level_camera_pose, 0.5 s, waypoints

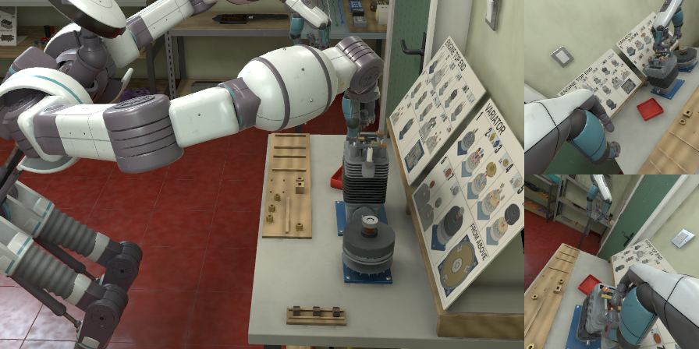R 208 656 1328, 1 100 3, 41 -3 91, 3, tips 24 40 133, 27 73 135, 9 54 84. L 127 610 1746, 0 100 0, -92 0 39, 11, tips 21 -36 153, 23 -80 155, 9 -54 93. Base. Camera 896, -1 49 87, 100 1 0
R552664582501600503541497591003t500500500i500500500m500500500 L532652686500600500408500539011t500500500i500500500m500500500 B500500500

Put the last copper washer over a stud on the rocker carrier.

R552665582502600503541497591000t499502499i501497499m500500499 L532652687500600500408500540011 B499500500
